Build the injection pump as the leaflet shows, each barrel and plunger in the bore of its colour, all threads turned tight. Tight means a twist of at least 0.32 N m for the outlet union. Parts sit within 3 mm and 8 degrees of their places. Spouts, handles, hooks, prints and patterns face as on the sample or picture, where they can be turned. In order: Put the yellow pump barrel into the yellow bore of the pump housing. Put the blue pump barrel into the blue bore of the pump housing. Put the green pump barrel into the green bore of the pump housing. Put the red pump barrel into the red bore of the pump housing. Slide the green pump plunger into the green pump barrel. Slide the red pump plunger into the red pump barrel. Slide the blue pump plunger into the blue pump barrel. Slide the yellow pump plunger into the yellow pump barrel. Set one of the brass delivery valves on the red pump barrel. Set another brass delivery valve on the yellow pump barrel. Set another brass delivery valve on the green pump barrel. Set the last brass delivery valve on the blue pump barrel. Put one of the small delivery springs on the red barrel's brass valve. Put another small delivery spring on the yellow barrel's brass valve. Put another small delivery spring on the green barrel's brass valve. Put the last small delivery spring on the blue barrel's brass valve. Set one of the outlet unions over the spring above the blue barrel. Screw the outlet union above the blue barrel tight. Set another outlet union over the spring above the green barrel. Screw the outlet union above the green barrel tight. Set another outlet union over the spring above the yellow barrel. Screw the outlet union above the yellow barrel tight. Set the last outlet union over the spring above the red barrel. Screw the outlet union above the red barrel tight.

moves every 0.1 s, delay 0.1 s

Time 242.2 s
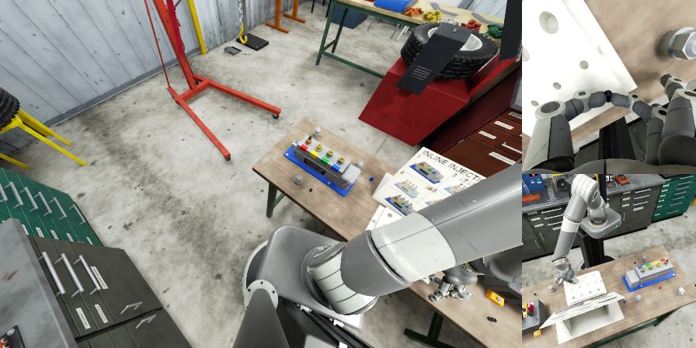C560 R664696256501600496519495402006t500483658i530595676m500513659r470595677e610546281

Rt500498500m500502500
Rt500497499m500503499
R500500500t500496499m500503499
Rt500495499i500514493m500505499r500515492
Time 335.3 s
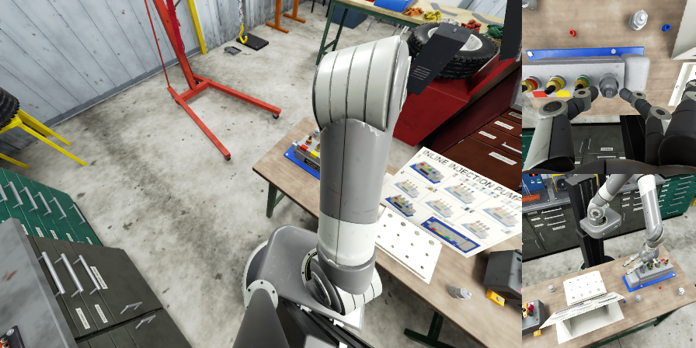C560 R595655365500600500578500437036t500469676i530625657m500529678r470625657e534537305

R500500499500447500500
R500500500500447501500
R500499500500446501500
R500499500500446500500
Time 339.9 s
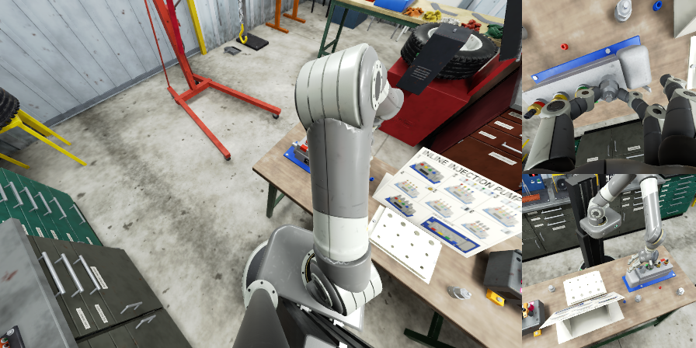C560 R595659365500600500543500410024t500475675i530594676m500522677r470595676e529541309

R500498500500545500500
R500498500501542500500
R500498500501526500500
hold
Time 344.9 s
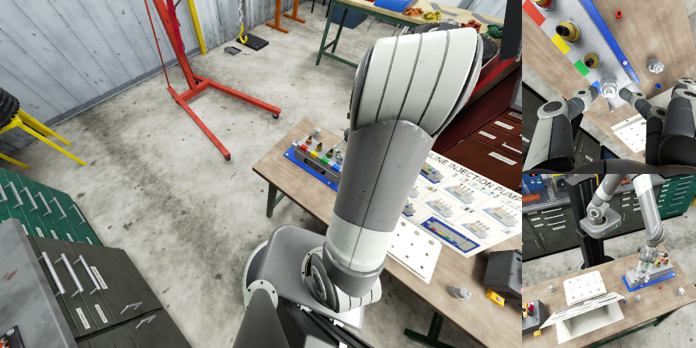C560 R595655365500600500596500529036t500469676i530616665m500529678r470624657e544532300

R500499500500446500500
R500499500500446500500i500506495
R501500500500447500500
R501500500500449500500
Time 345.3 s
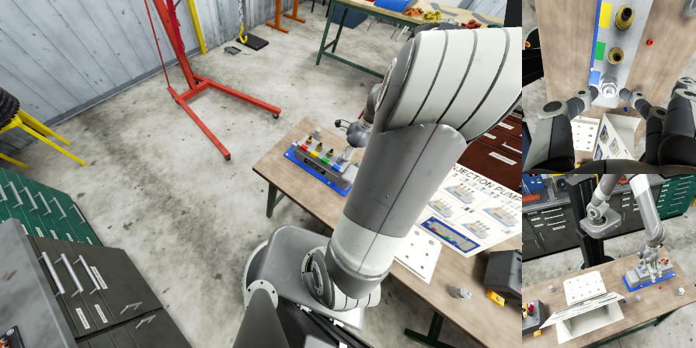C560 R595655365500600500552500585036t500469676i530616664m500529678r470624657e551530296

R500500500500457501500i500505496
R500501499500468501500i500505496
R500505500500483500500i500505496
R500508500t500504500i500504496m500497500
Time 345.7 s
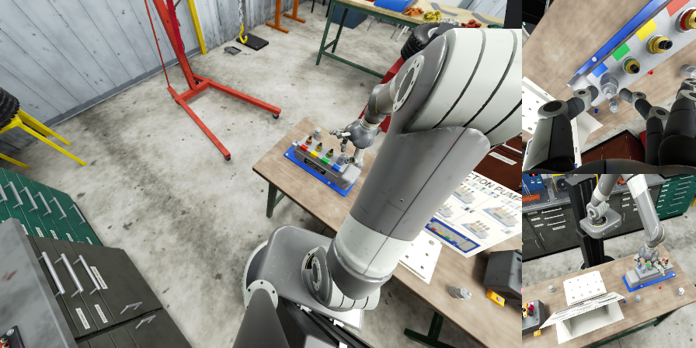C560 R595655365500600500486500599036t500469676i530621660m500529678r470624657e556529294

R500507500500499500500t500505500m500496500
R500504500500500500500t500505500
R500502499t500505500m500496500
Rt500501500m500496500
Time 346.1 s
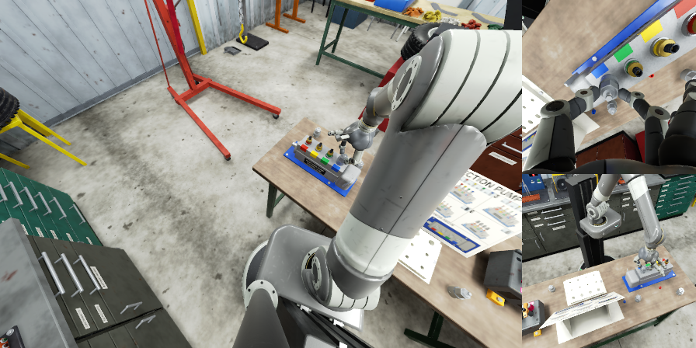C560 R595658365500600500484500599028t500473676i530624657m500525678r470624657e556530296

R499501500t500509497i500498502m500486495r500497502
Rt500519492i500493506m500471487r500493506e496501503
Rt500528487m500460479r500492506
R500500500t500527488i500492506m500461480r500492506
Ri500492506r500492506
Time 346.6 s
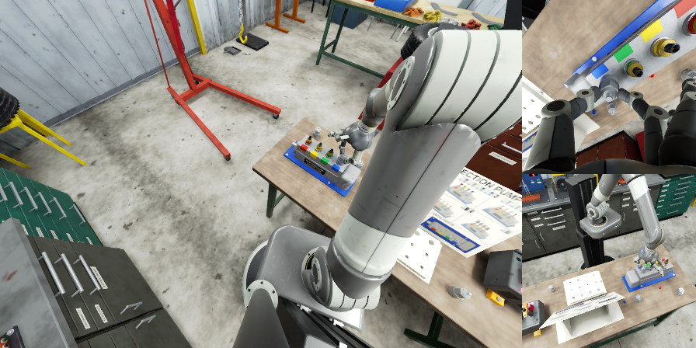C560 R595658365500600500484500599024t500475675i530619661m500523677r470619662e555530296

R500500500500503500500i500492506m500461481r500492505
R500500500500519500500i500492505r500492505
R500499500500537500500i500492505r500492505
R500499500500544500500i500492505r500492505
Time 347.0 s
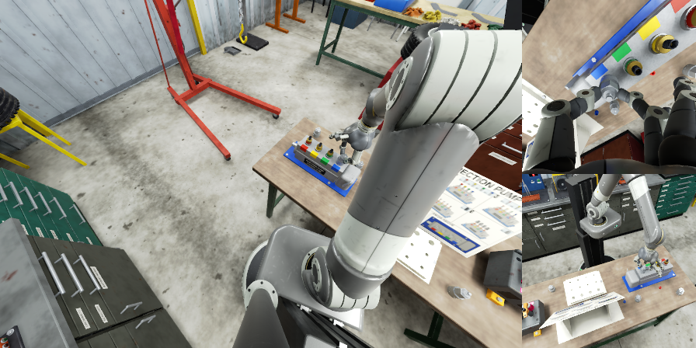C560 R595658365500600500497500600024t500476675i530610668m500523677r470609668e554530297

R500500500500542500500i500492505r500492504
R500499500500526500500i500492505r500492504
Ri500494503r500493504
R500499500500501500500
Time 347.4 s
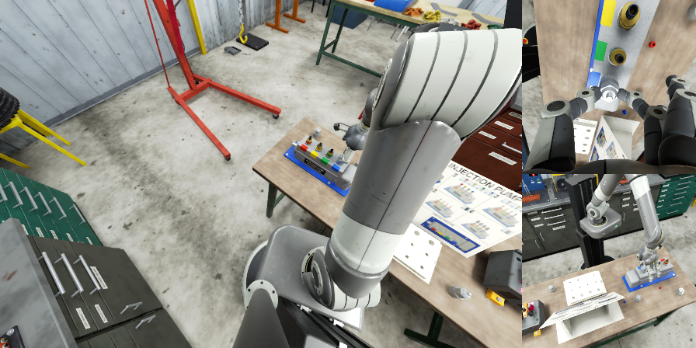C560 R595658365500600500551500586024t500476675i530601674m500523677r470600673e551531298

hold
R500499500500503500500i500498501r500498501
R500499500500519500500
R500499500500537500500
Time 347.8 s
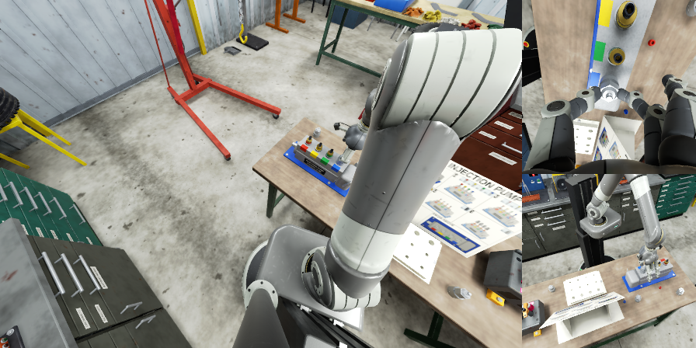C560 R595658365500600500553500585024t500476675i530597675m500523677r470596676e551531298

R500499500500544500500
R500499500500542500500e485505508
R500499500500526500500
hold
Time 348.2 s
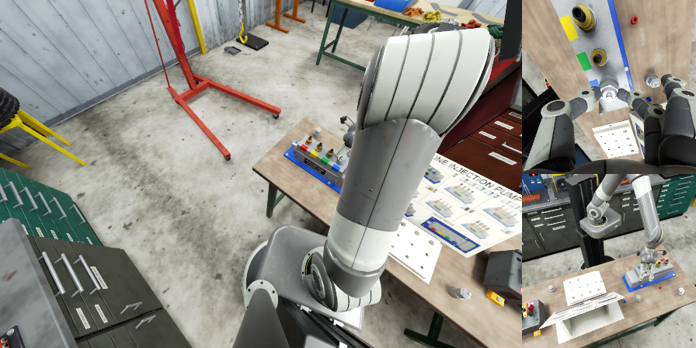C560 R595658365500600500592500540024t500476675i530596676m500523677r470595676e545532300

hold
hold
hold
hold
R500500500
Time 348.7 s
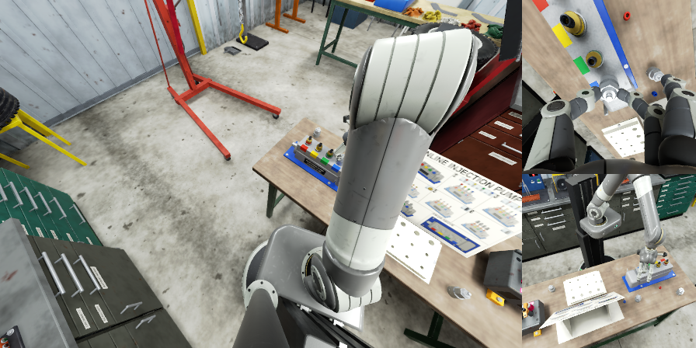C560 R595658365500600500594500533024t500476675i530596676m500523677r470595676e544533301

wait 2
R500500500500520500500
R500500500500539500500
R500500500500545500500
R500500500500542501500
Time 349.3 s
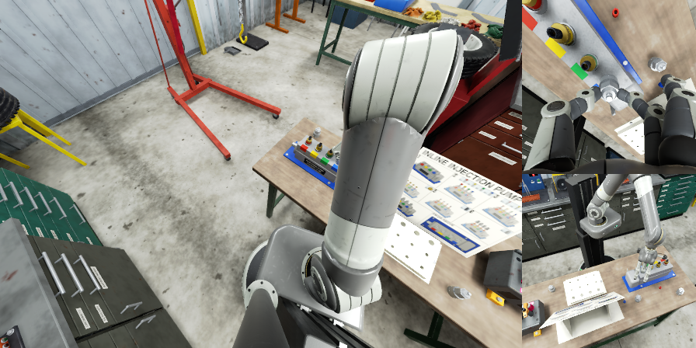C560 R595658365500600500600500504024t500476675i530596676m500523677r470595676e542534302

R501500500500526501500
hold
R500500500500501500500
hold
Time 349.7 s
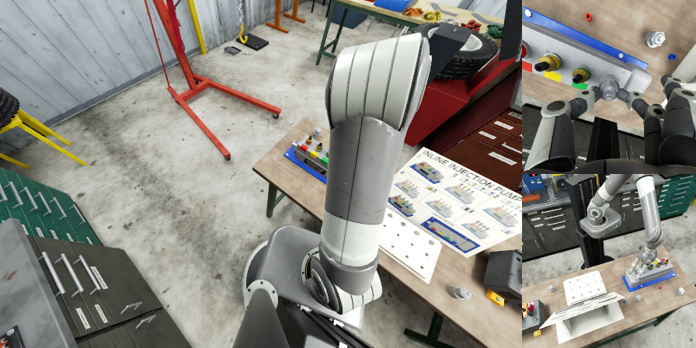C560 R595659365500600500593500464024t500476675i530596676m500523677r470595676e538536304

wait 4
R500501500
hold
hold
R501501500500520500500
R501501500500539500500
